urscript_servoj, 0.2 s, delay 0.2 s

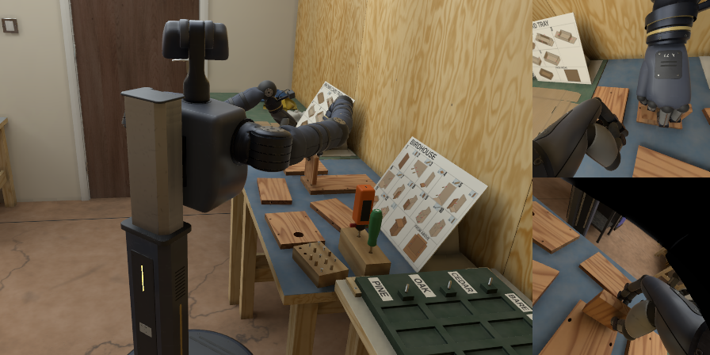R joints 84 9 -71 32 108 -107 -107, 609 -100 128, 0 0 -100, -71 71 0, 21, tips 15 28 124, 23 64 125, 6 63 125, -10 43 56, -22 42 51. L joints 67 14 -47 79 55 -89 43, 616 9 156, -28 -26 -93, -95 22 22, 0, tips 21 -44 80, 17 -47 124, 6 -44 74, -10 -40 66, -22 -39 59. Torso joints 633. Base. Camera -890 -785 723, 79 47 -39, 53 -85 6
servoj([1.4693, 0.1604, -1.2477, 0.5611, 1.8787, -1.8744, -1.8599]) # right
rq_move(200) # right
set_thumb([0.015, 0.028, 0.124]) # right
set_index([0.023, 0.064, 0.125]) # right
set_middle([0.006, 0.063, 0.125]) # right
set_ring([-0.010, 0.043, 0.056]) # right
set_little([-0.022, 0.042, 0.051]) # right
servoj([1.1664, 0.2472, -0.8244, 1.3853, 0.9613, -1.5575, 0.7435]) # left
rq_move(255) # left
set_thumb([0.021, -0.044, 0.080]) # left
set_index([0.017, -0.047, 0.124]) # left
set_middle([0.006, -0.044, 0.074]) # left
set_ring([-0.010, -0.040, 0.066]) # left
set_little([-0.022, -0.039, 0.059]) # left
set_torso([0.633])
set_base([0.000, 0.000, 0.0000])

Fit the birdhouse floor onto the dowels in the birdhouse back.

servoj([1.4955, 0.2376, -1.2164, 0.6341, 1.8866, -1.9308, -1.8312]) # right
rq_move(175) # right
set_thumb([0.015, 0.024, 0.124]) # right
set_index([0.023, 0.069, 0.125]) # right
set_middle([0.006, 0.070, 0.125]) # right
set_ring([-0.010, 0.040, 0.064]) # right
set_little([-0.021, 0.039, 0.057]) # right
servoj([1.1510, 0.1227, -0.8053, 1.2809, 0.9015, -1.3718, 0.7598]) # left
set_index([0.017, -0.048, 0.125]) # left
set_base([0.000, 0.000, 0.0001])
